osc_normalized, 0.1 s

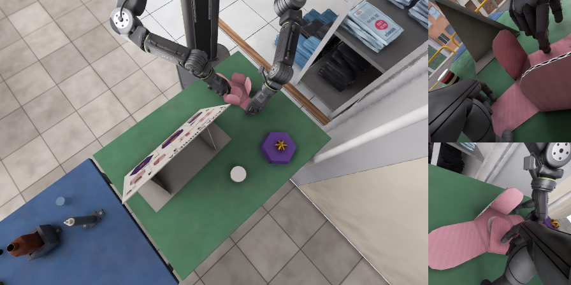R 536 -69 815, -1 -2 -100, 50 87 -2, 45, tips 13 1 101, 12 79 102, 5 37 62, -9 34 55, -18 33 50. L 651 54 799, 0 0 -100, -51 86 0, 33, tips 13 -8 91, 13 -71 92, 6 -36 60, -9 -34 53, -18 -33 48. Base. Camera 1005 -240 1652, -27 10 -96, 26 96 2

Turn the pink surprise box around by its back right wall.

[0.002, 0.001, -0.001, 0.000, 0.000, 0.000, -0.03, 0.000, 0.000, 0.000, 0.006, -0.005, -0.002, 0.000, 0.000, 0.000, 0.000, 0.000, 0.000, 0.000, 0.000, 0.000, 0.000, 0.000, 0.000, 0.000, 0.000, 0.000, 0.55, 0.000, 0.000, 0.000, 0.000, 0.000, 0.000, 0.000, 0.000, 0.000, 0.000, 0.000, 0.000, 0.000, 0.000, 0.000, 0.000, 0.000, 0.000]
